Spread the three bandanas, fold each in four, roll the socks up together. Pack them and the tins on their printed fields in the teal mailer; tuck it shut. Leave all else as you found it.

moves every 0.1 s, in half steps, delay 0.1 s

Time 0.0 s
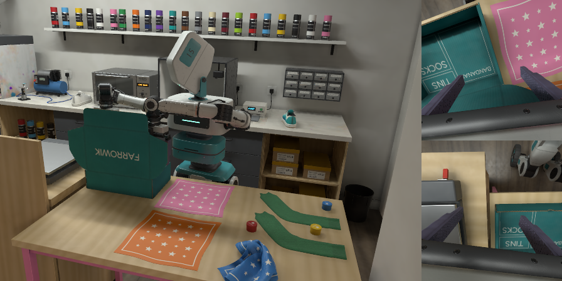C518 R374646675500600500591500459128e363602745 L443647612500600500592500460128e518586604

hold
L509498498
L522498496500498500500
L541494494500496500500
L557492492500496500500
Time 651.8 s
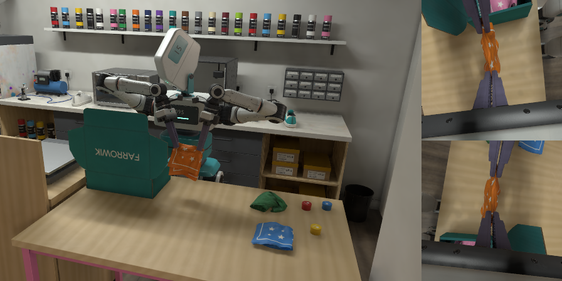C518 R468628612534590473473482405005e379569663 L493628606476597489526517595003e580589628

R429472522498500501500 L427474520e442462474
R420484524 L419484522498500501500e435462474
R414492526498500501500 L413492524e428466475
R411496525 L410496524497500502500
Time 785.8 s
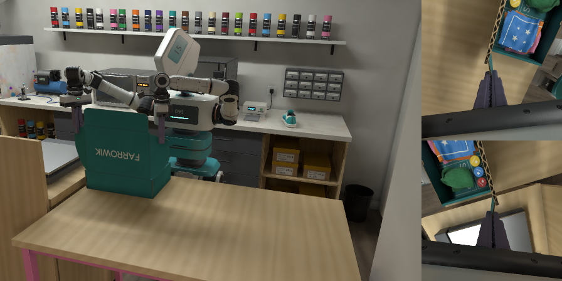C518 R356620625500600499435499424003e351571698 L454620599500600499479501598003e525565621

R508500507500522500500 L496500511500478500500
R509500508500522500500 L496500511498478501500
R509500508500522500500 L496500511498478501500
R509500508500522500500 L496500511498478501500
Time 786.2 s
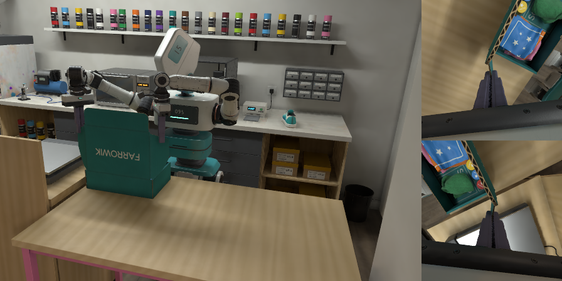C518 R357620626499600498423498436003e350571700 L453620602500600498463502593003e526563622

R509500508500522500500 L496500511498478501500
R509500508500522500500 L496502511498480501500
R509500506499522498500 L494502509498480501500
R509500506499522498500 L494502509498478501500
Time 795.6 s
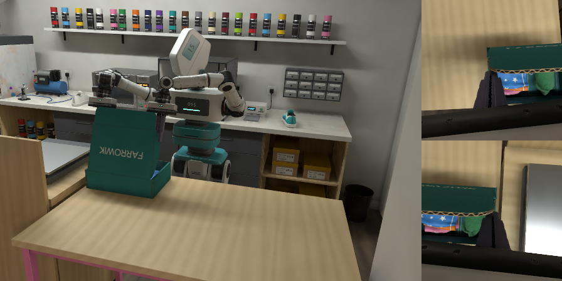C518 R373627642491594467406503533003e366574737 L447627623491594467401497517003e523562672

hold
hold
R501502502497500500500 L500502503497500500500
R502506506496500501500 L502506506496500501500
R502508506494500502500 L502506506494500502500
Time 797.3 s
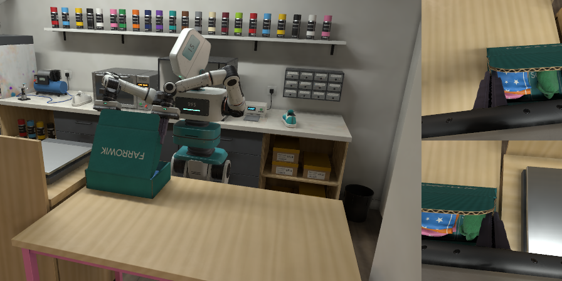C518 R374631647488587452405504532003e359579750 L448631627488587452402496518003e528556676

R502508506496500501500 L500508507496500501500
R500510507494500502500 L500508507496500501500
R502510506494500502500 L500508507494500502500
R502508506494500499500 L500508507496500501500
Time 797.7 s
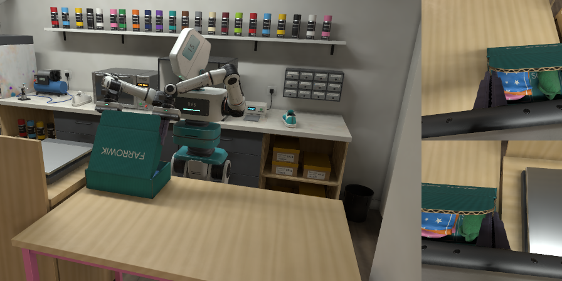C518 R374633648486585448405504532003e358581753 L448633629487584448402496518003e528555677

R501508504494500499500 L500506507496500501500
R501510504496500501500 L500508507496500501500
R501510504496500501500 L500508507496500501500
R502510506496500501500 L502508506494500502500
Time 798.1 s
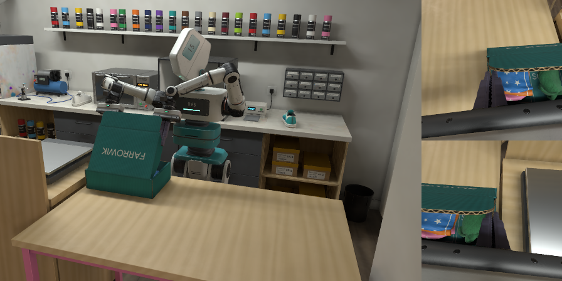C518 R374634649486582445405505532003e357583756 L449634630486582444402495518003e528553679

R502510506494500499500 L502508506
R502510506494500499500 L501508504496500501500
R501510504496500501500 L501508504496500501500
R501510504496500501500 L499508506494500502500e494492512
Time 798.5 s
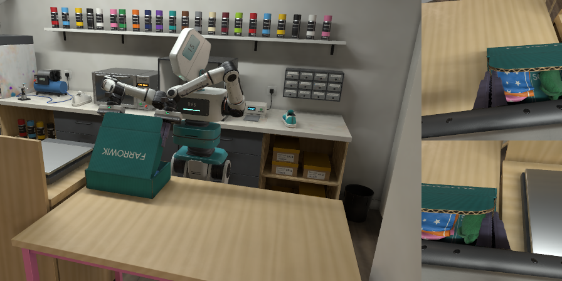C518 R375636650485579441405505531003e355586759 L449636631485579441402495518003e527552680

R501510504496500501500 L499508506e493490513
R502510506496500501500 L500508507494500502500e493492510
R502510506494500499500 L500508507494500502500e493496508
R501510504494500499500 L501508504496500501500e493496508
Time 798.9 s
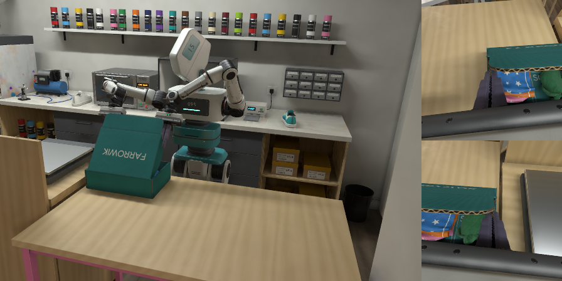C518 R375638652484576437405505531003e355588762 L449638633484576437402495518003e526550683

R501510504496500501500 L501508504496500501500
R501510504496500501500 L501510504496500501500
R501510504496500501500 L501510504496500501500
R501510504496500501500 L501508504496500501500
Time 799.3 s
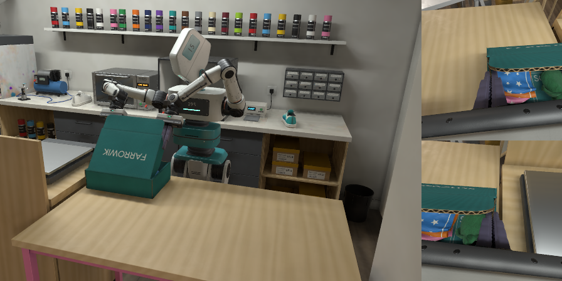C518 R375639653483573434405506531003e354591764 L450640634483573433402494519003e524549685

R501510504494500499500 L501508504497500502500
R502510503494500499500 L501508504497500502500
R502510503496500501500 L501510504496500501500
R501512504496500501500 L501510504496500501500
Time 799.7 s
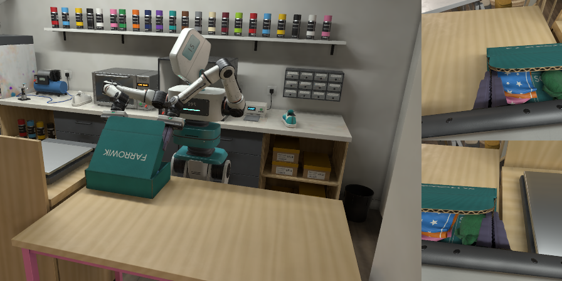C518 R376641654482570431405506531003e353594767 L450641634482570430402494519003e522549686

R501512504496500501500 L501510504496500501500
R501510504494500499500 L501510504496500501500
R502510503494500499500 L499510506497500502500e497508492
R502510503496500501500 L499508506497500502500e500512487
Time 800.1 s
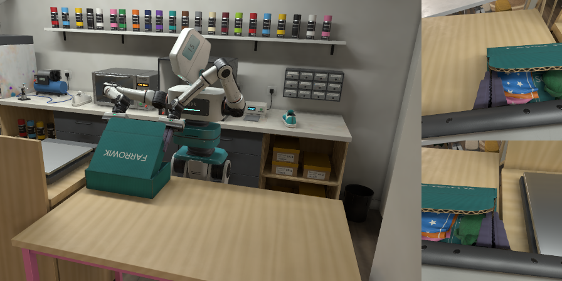C518 R376643655481566427405506530003e353597769 L450643635481566427402494519003e519549688

R502508503497500500500 L501506504497500502500e500510487
L500504503
hold
hold
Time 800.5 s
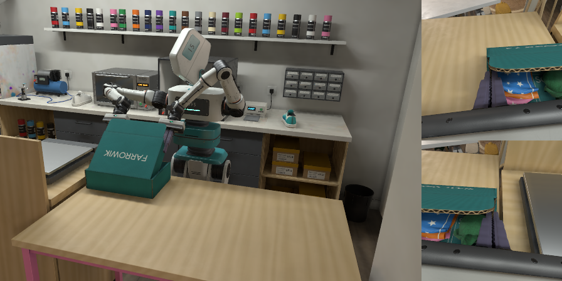C518 R376644655481564426405507530003e353598771 L450644636481564425402493519003e519551685

hold
L498500501500500500516
hold
hold
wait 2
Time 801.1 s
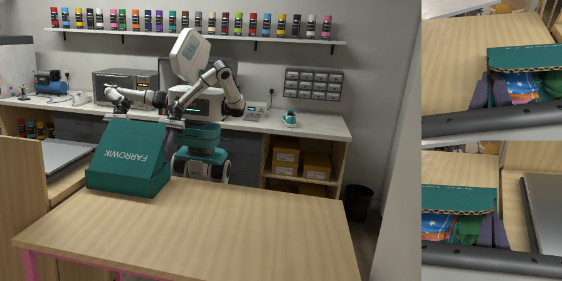C518 R376644655481564426405507530003e353598771 L450644636481564425402493519019e519551686

hold
L502498503502502499500
L506494508500504497500
L507488512499504496500
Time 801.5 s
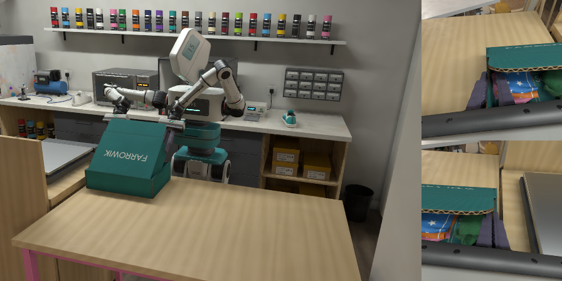C518 R376644655481564426405507530003e353598771 L450644637481564426402494520019e519551686

L509482518499504496500
L511478521501504494500
L516478521502504496503
L523480517506504501500
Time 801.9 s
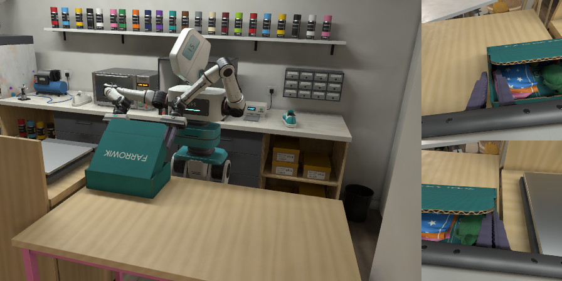C518 R376644655481564426405507530003e353598771 L453640641480565427403497523019e522548688

L529484511510504507504
R500502500500500500500 L534488504517502512500
L537490499521502517500
L535492496525502519500e599510482
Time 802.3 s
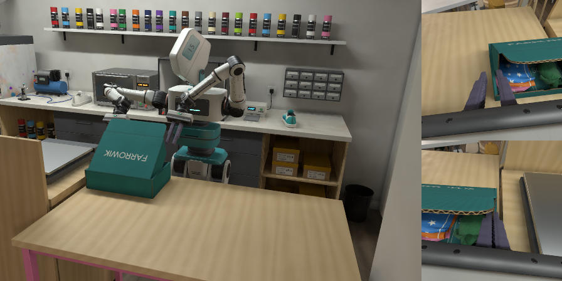C518 R376644655481564426405507530003e353598771 L459636643474570434404488525023e535545686

L528492497526502521503e598518483
L516492498527502522500e588526480
L510494500527502522500e577532479
L504494499527502522500e570536479
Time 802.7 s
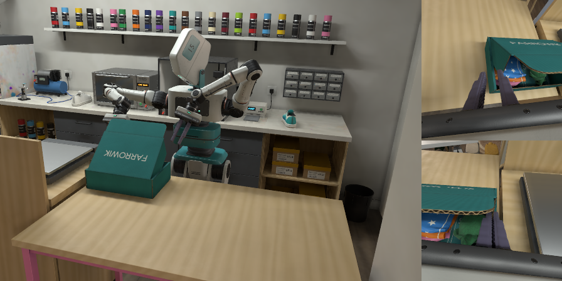C518 R376644655481564426405507530003e353599771 L465635642461576449408468523026e556549682

L503492500527502522500
L501490502527502522500
L500488503527502522503
L498488501527502522500
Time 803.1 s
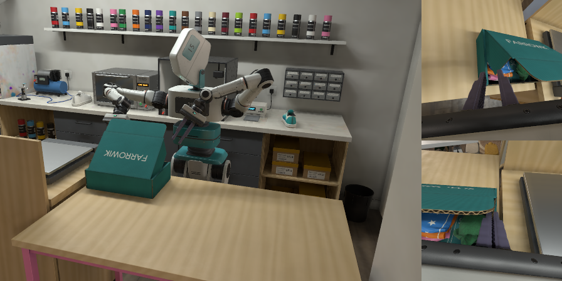C518 R376644655481564426405507530003e353599771 L465633643447577466416449515026e571558678

L500490500525504523500
L501490502525504523500
L501488502527502522500
L500488500527502522500
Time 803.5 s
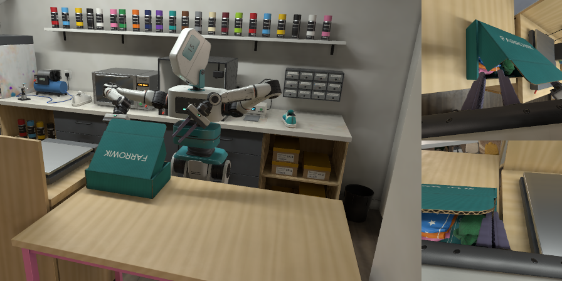C518 R376644655481564426405507530003e353599771 L465630643433572483426432505029e582570674

L501488502527502522500
L500488500527502522500
L498488501525502523500
L494490502525502523500
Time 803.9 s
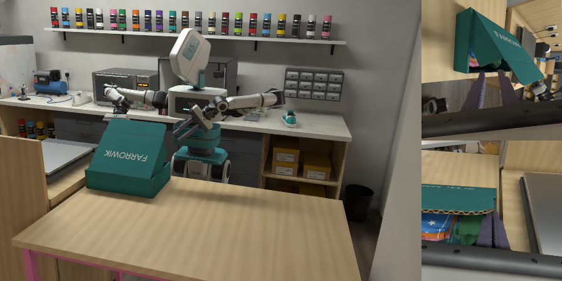C518 R376644655481564426405507530003e353599771 L465627643421561498439421491029e588582672

L491492502527502522500
L488492501527504522500
L490492500527504522500
L490492500527502522500
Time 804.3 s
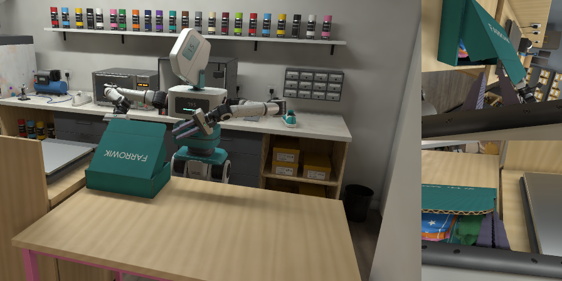C518 R376644655481564426405507530003e353599771 L463625644412546510453416475029e590593670

L487492500525502523500
L486490501527502525500
L488490501528502524500
L490492500527502522500
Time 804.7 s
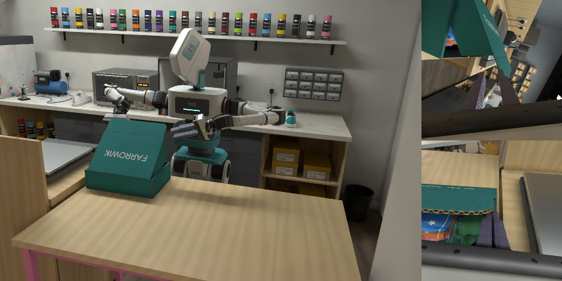C518 R376644655481564426405507530003e353599771 L461623644406527520467415458029e590603668

L490492500526502521500
L490492497523502520500
L493492498520502520500
L494494499515502513500
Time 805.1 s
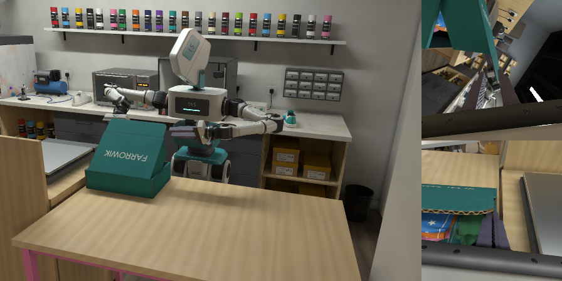C518 R376644655481564426405507530003e353599771 L459621643403507524480421443029e588613667

L496496501512500509500
L497498500
L499500498501500502500
hold
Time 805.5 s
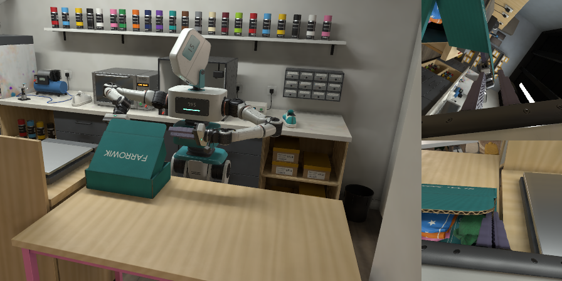C518 R376644655481564426405507530003e353598771 L458620643403500525484424437029e587617666

hold
L498498504
L492496509500500500497
L485492514
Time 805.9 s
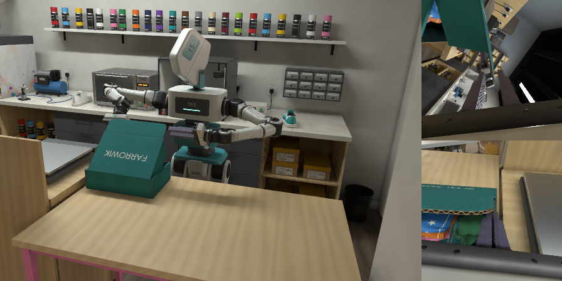C518 R376644655481564426405507530003e353599771 L457620644403500525484424437029e587617666

L482490516e492484493
L479490516e492484493
L478492514e490494493
L479496511502500499497e487502493
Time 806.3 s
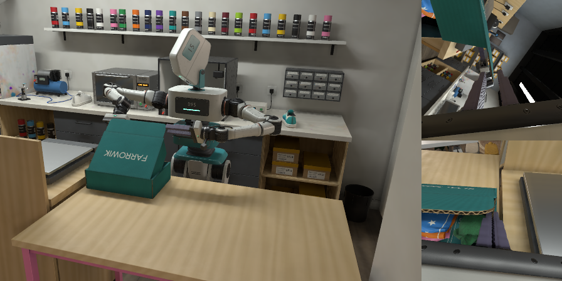C518 R376644655481564426405507530003e353598771 L453618647403500525484424437026e586615665

L480496507
L484498505500500500500
L488500504
L494500502
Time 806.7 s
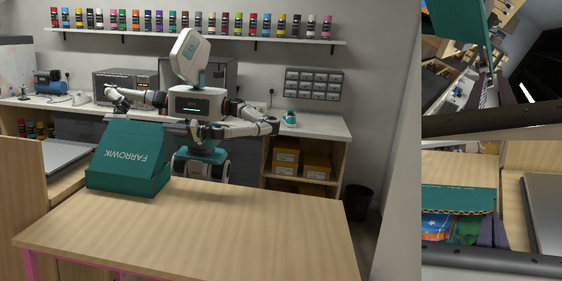C518 R376644655481564426405507530003e353598771 L449617649403500525484424437023e583615664

hold
L500500500500500500497
hold
hold
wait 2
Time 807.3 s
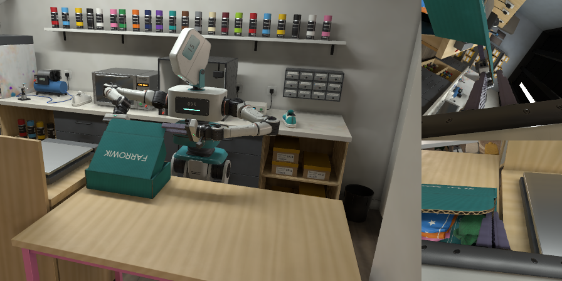C518 R376644655481564426405507530003e353598771 L449617649403500525484424437021e583615663

hold
hold
L499500498500500500494
hold
L500500500500500500496
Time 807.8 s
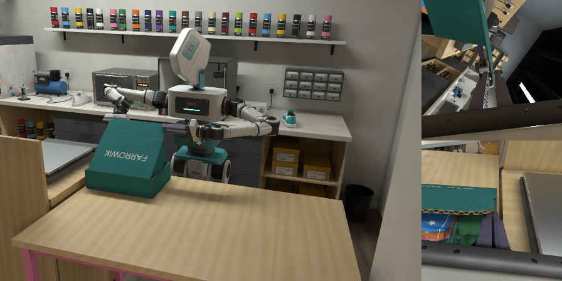C518 R376644655481564426405507530003e353598771 L449617649403500525484424437014e583615663

hold
L500500500500500500497
hold
L500500500500500500497
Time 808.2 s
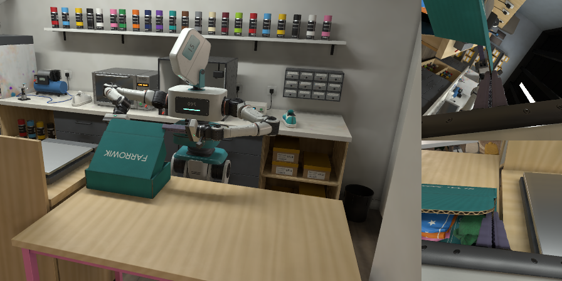C518 R376644655481564426405507530003e353598771 L449617649403500525484424437003e583615663

hold
hold
L500500500500500500504
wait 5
R500500500500500500516
hold
hold
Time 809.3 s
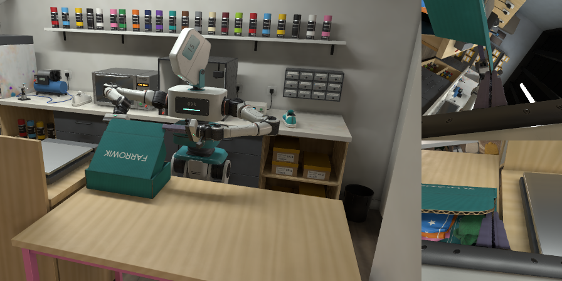C518 R376644655481564426405506530003e353598771 L449617649403500525483424437002e583615663

hold
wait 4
R500498503501498502497
R500494507
R500488513502498503500
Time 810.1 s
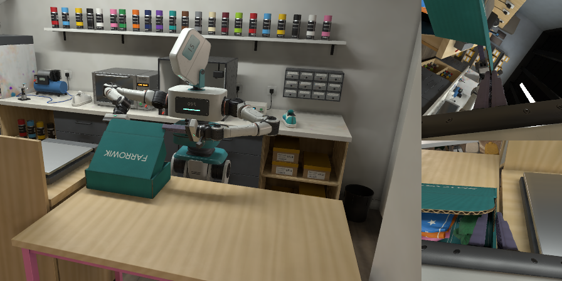C518 R376644655481564426405506530019e353598771 L449617649403500525483424437002e583615663

R502484519501496504510
R503482523501494504505
R501480524502494506500
R495480524502494506500
